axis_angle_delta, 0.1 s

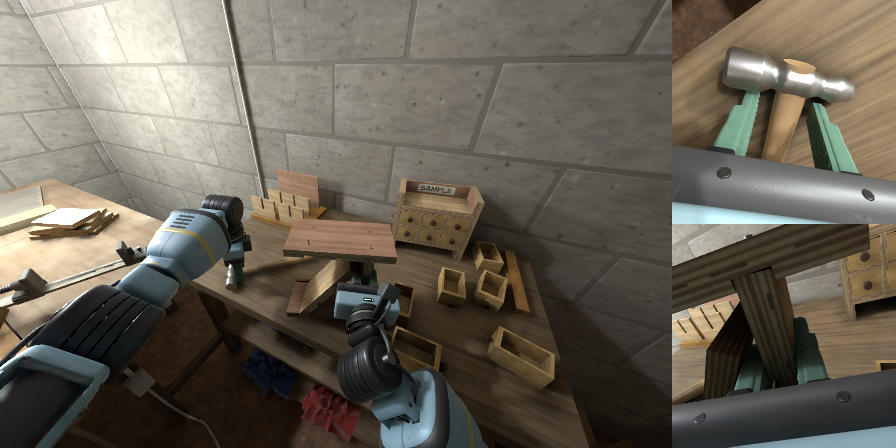R 551 -95 973, 99 -14 -1, -14 -98 -11, 18. L 687 240 844, -1 4 -100, 96 28 1, 44. Base. Head -4 35. Camera 202 -6 1331, 82 -6 -57, -7 -100 0

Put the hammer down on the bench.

right position: 0.0 0.0 0.1; rotation: 0.43 -0.86 -0.27 0.1; gripper: 0.0
left position: 0.0 -0.2 3.5; rotation: -0.71 -0.07 0.70 0.4
base: 0.0 0.0 0.0
head: 0.2 0.0
